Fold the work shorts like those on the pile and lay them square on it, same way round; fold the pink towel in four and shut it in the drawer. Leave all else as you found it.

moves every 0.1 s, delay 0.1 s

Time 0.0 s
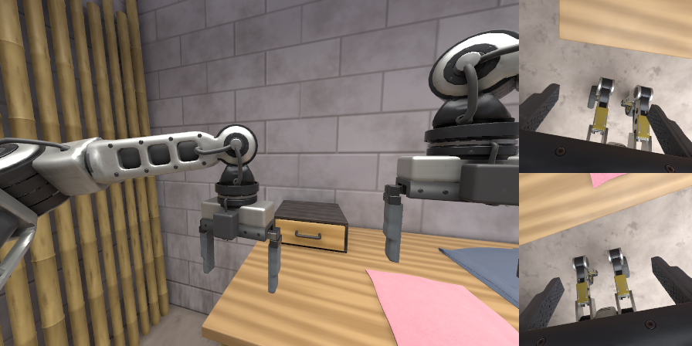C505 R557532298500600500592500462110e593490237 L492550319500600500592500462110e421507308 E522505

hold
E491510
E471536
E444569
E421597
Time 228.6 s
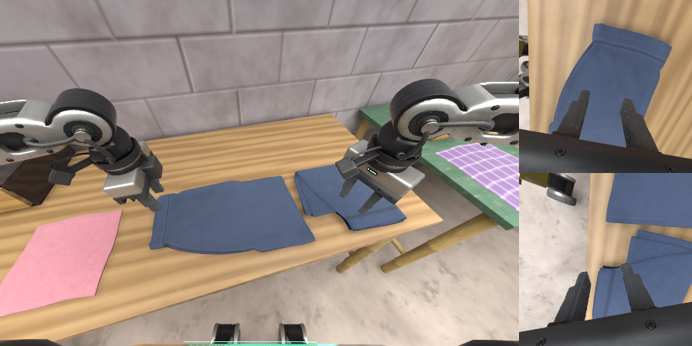C548 R552583304500600500442500581040e617518273 L441587308499600505476495597040e378530270 E500548

R498503511500482500500 L508503497500493499500
R498503511501482500500 L509503497500493499500
R498503511501481500500 L509503497499493500500
R498503511500481500500 L509503497499493500500
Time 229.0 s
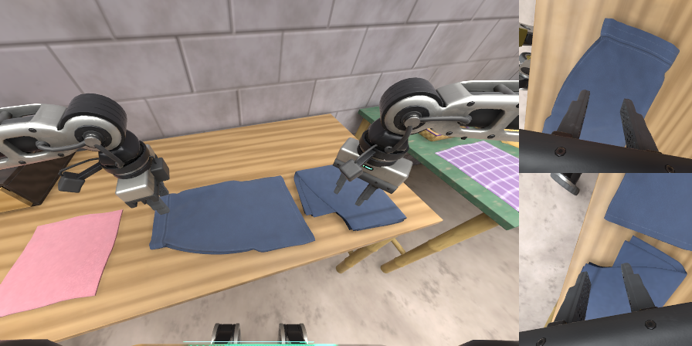C548 R552584309500600500422500562040e615519276 L445588306500600505466496594040e380531273 E500548

R498503511500482500500e495497506 L509503497500493500500
R498503510500482500500 L509503498500494500500
R498503510500482500500 L509503498500494500500
R498504510500482500500 L510503498499493499500
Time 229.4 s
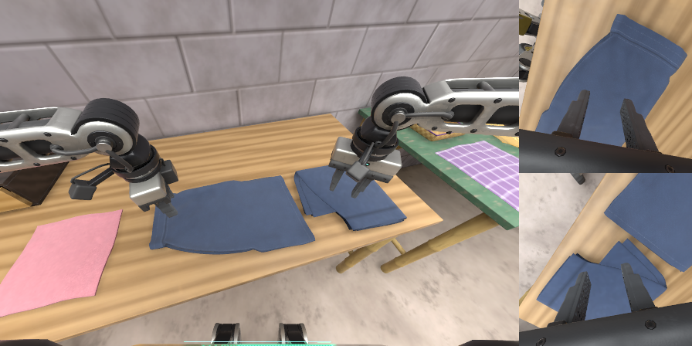C548 R551585313500600500408500538040e613519279 L449589305499600504457496590040e382531276 E500548

R498504511500481500500 L511504497499493499500
R498504511500481500500 L510504498500493500500
R498504510500482500500 L510504498500494500500
R498504510500482500500 L511503498500494500500
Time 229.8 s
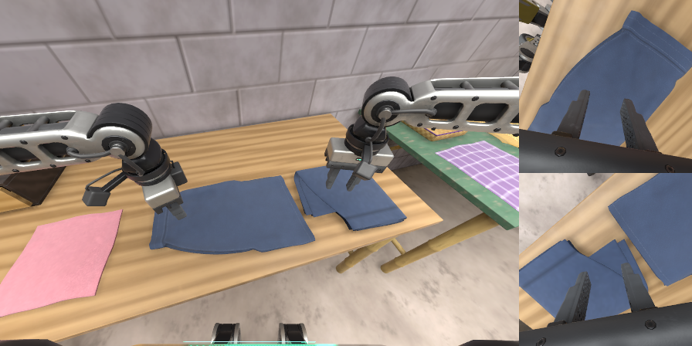C548 R550587318500600500401500512040e611520281 L453591304499600503447497585040e385532280 E500548

R498504510501482501500 L511503498500493499500
R498504510501482501500 L511504498499493499500
R498504510500481500500 L511504498499493500500
R498504510500481500500 L511504498500493500500
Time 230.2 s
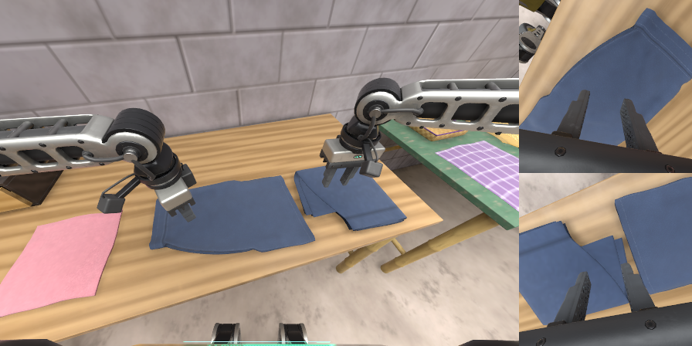C548 R549589322499600500401499485040e609521284 L458592303500600502439498579040e388534283 E500548

R498505510500482500500 L512504499500493500500
R498505509500482500500e494500506 L512504499499494500500
R498505509500482500500e495499505 L512505499499494500500
R499504510501482500500 L512505498500493499500
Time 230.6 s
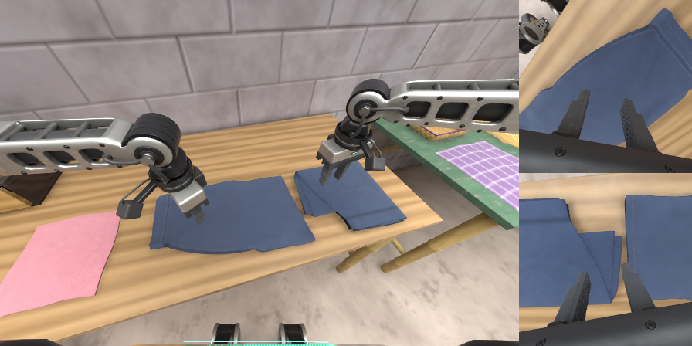C548 R548591326500600500409499458040e607522286 L463594303499600502432498573040e392535288 E500548

R498505509500481500500 L512504498500493499500
R498505509500481500500 L512504499500493500500e510501509
R498505509500482500500 L513504500500493500500e511499510
R498504509501482500500 L513504500500493500500e511502509
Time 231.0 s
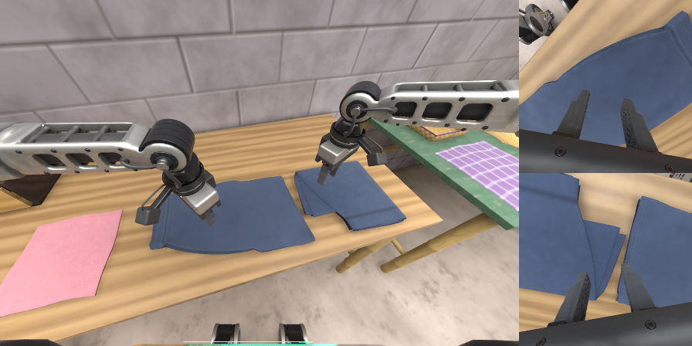C548 R548593330500600499424499435040e605523289 L468596302499600501425499566040e397537291 E500548

R498505509501482500500 L513505499499494499500
R498505509500481500500 L513505498499494499500
R498505509500481500500 L513505499500493500500
R498505509500482500500 L513504499500493500500
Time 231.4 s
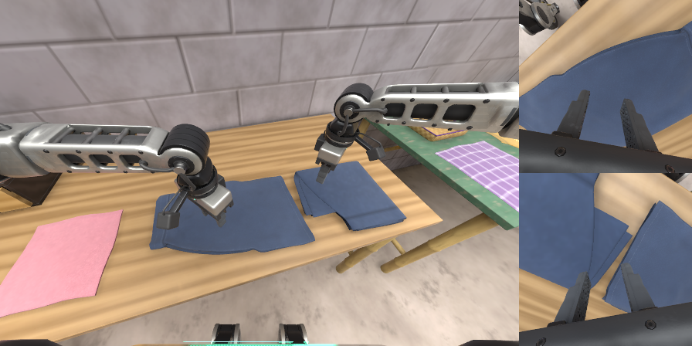C548 R547596334500600500445500417040e602524291 L473598302500600500418500558040e402538295 E500548

R498505509500482500500 L513505499500493500500
R498505509501482500500 L513505500500494500500
R498505509501482501500 L513505500500494500500
R497506508501482501500 L514505500500493501500
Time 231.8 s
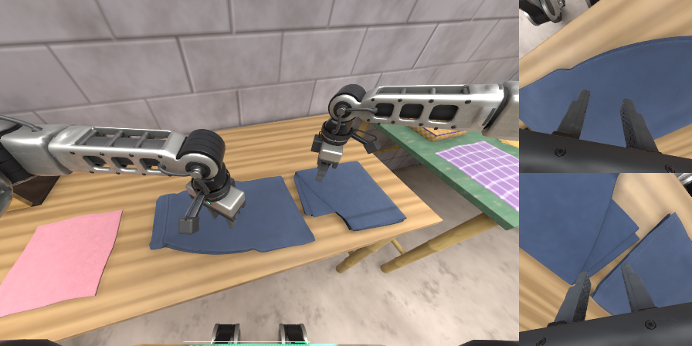C548 R546598338500600500469500405040e600526293 L479600301499600500413499549040e407540298 E500548

R496506508501482501500 L514505500500493501500
R496506508501481501500 L514505500500494501500
R496506508501482501500 L514505500500494501500
R496506508501482501500 L515505500500493501500
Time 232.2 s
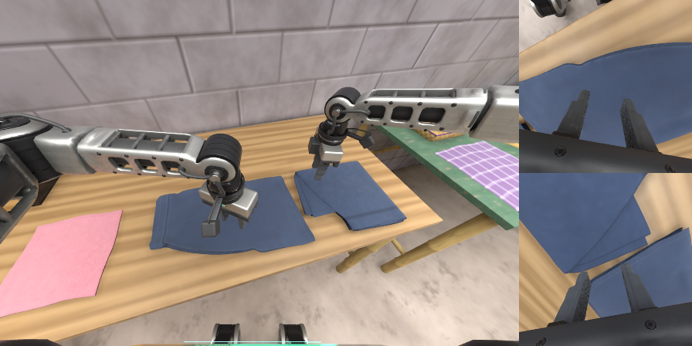C548 R545600341498600501496501400040e598528294 L485602301498600500409498541040e414543301 E500548

R495506508501482500500 L515506500500493500500
R495506508501482500500 L515506500500494500500
R495506508501482501500e493501505 L516506500500494501500
R494507507501482501500 L516506501501493501500
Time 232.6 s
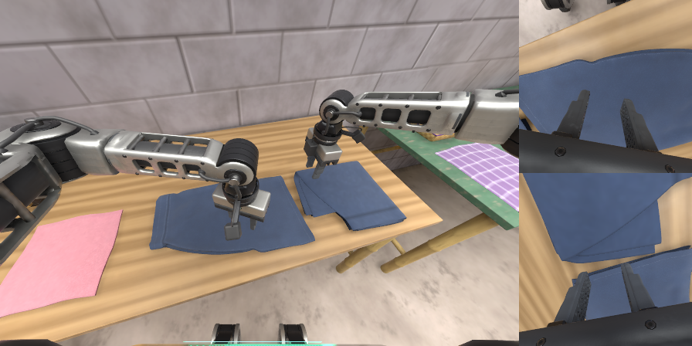C548 R543603345497600502523502403040e595530296 L491605301497600500405497532040e421545303 E500548

R494507507501481501500 L516506501501493501500
R494507507501481501500 L517506501500494501500
R494507507501482501500 L517506501500494500500
R493507507501482501500 L517506500500493500500
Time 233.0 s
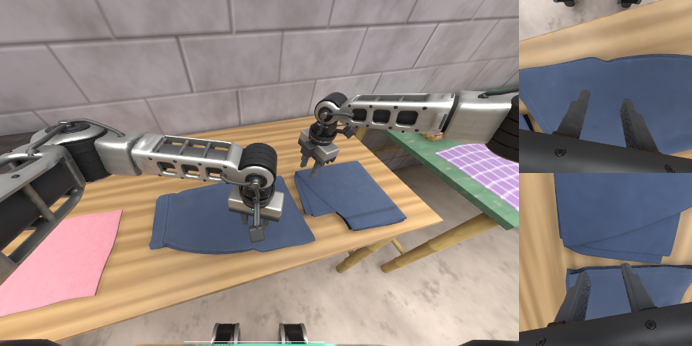C548 R540605348495600502549504413040e592531298 L498607301495600500403495522040e429547305 E500548

R492507507501482501500 L517506500500493501500
R492507507501482500500 L518507501500494501500
R493507506501482500500 L518507501501494501500
R493507506501482501500 L518507501501493501500
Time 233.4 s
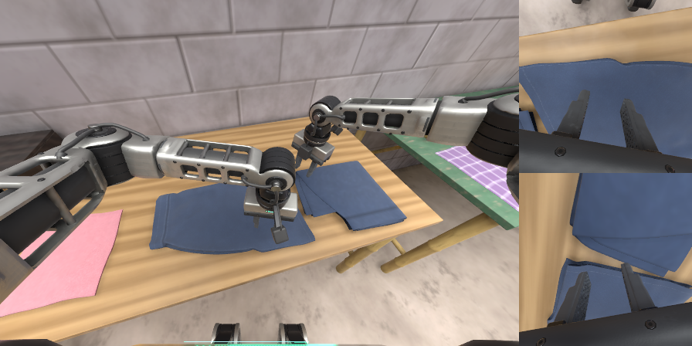C548 R537609351494600501570505429040e588534300 L506610302494600499401494513040e437549306 E500548

R492508506501482501500 L519507501500493501500
R492508506501482501500 L519507502500494500500
R492508506501482501500 L519506502500494500500
R492508506501482501500 L519507501500493501500
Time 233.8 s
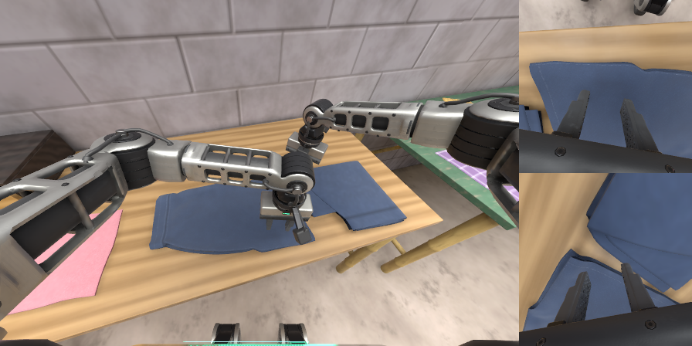C548 R534612353492600501586507450040e584536301 L514613302493600499400493503040e446552305 E500548

R491508506501482501500 L519507501500493501500
R491508506501481500500 L519507501501494500500
R492508505501483500500 L518507502501494500500
R495505503501489500500 L512505501
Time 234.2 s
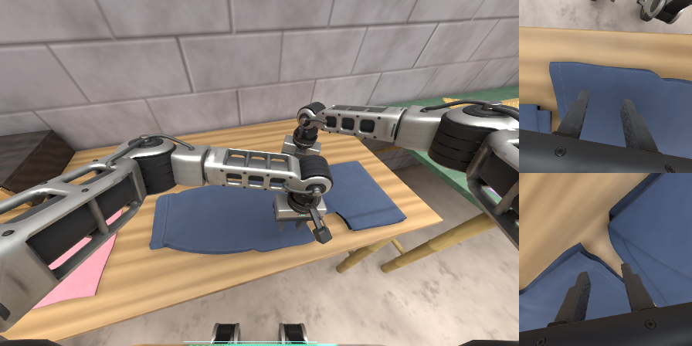C548 R530615356491600500597508475040e579539303 L522616303492600499401492493040e454554304 E500548

hold
L500500500500500500500
hold
R500501501500499500500 L501500500
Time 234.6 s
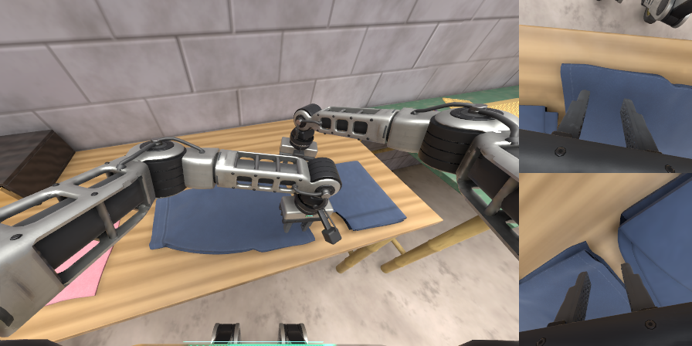C548 R529616357491600500599509485040e577540303 L525617303491600499401491490040e458554303 E500548

R497504502500493501500 L508503501500497500500
R493507504500486501500 L516506501500495501500
R491508505501482501500 L520507501500494501500
R491508505501482501500 L521507502500493501500
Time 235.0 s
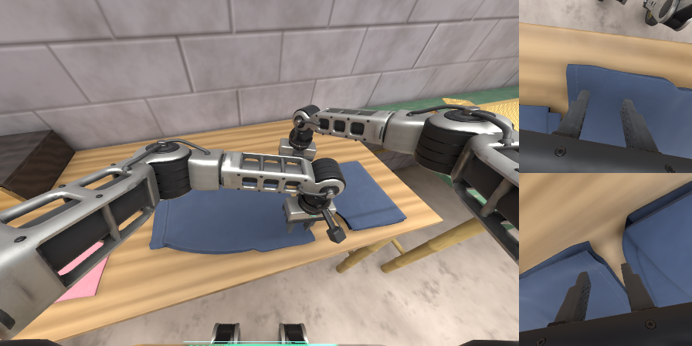C548 R528618358490600499599509495040e575542304 L528618303491600498401491486040e461555302 E500548

R491508505501482501500 L521508502500493501500
R492509505501483500500 L520508502501494500500
R495506503501489500500 L512505501501496500500
L504501501
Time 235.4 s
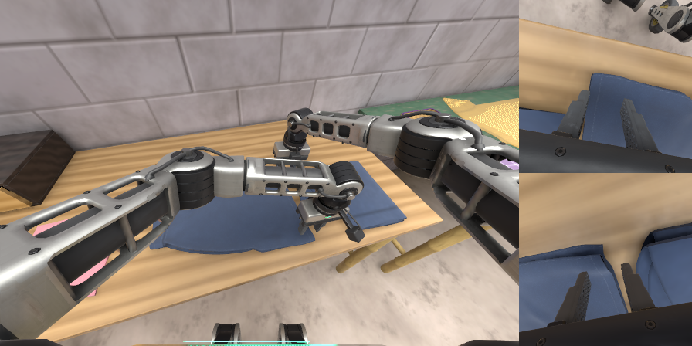C548 R524622360490599497597510522040e568545305 L537622304490599497403489476040e471556298 E500548

hold
hold
R498508500 L500508500
R496515500500500500497 L501515500
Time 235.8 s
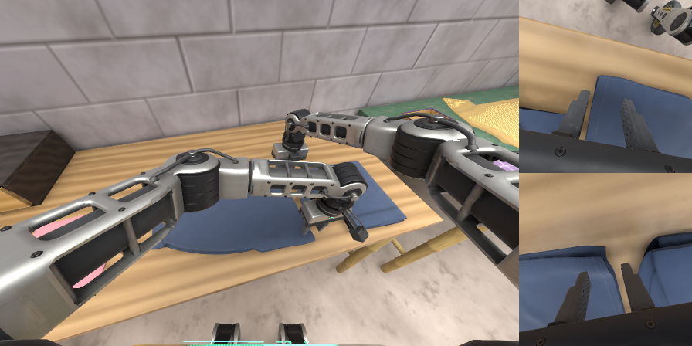C548 R523622360490599498596510525040e568545305 L538622304490599497404489475040e473556298 E500548

R496517499 L501517499
R498514500 L501515499
R499512500 L500512499
R499511500 L500510500
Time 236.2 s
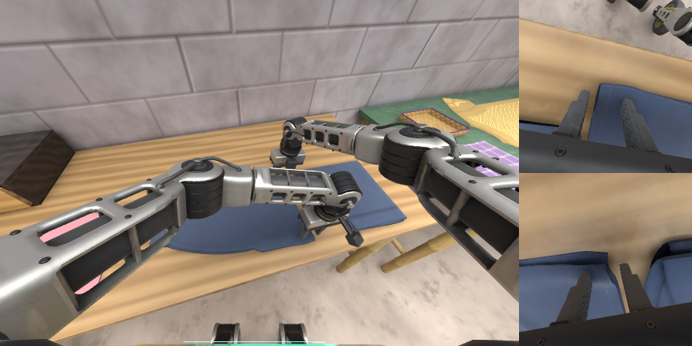C548 R522629360490599497596511525037e564549304 L538629304490599497404489475040e474559296 E500548

R500509500 L500509501
R500508500 L500508500
R500506500 L500506500
R500504500 L500504500
